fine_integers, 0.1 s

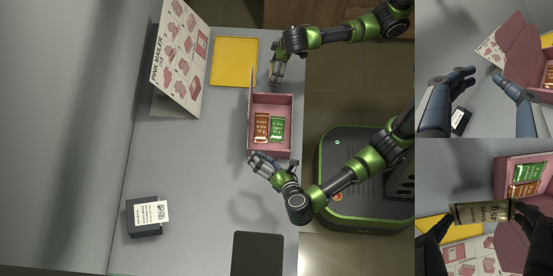R 482 -103 129, 24 21 -95, -1 98 21, 108, tips 0 -63 145, 12 62 146, -12 62 146. L 523 291 247, 75 -66 -2, -47 -52 -71, 29, tips 0 24 145, 12 -23 147, -12 -22 146. Base. Camera 518 962 1831, 10 -41 -91, -99 -10 -6
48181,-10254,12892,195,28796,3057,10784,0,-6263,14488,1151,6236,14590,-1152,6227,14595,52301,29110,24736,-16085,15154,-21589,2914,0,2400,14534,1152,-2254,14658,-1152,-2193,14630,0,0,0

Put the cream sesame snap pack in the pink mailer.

48518,-3114,12586,268,28738,3674,9290,0,-4441,14729,1152,4589,14786,-1152,4695,14826,52355,29151,24692,-16091,15153,-21586,2973,0,2421,14520,1151,-2211,14668,-1151,-2180,14620,-2,-3,-1
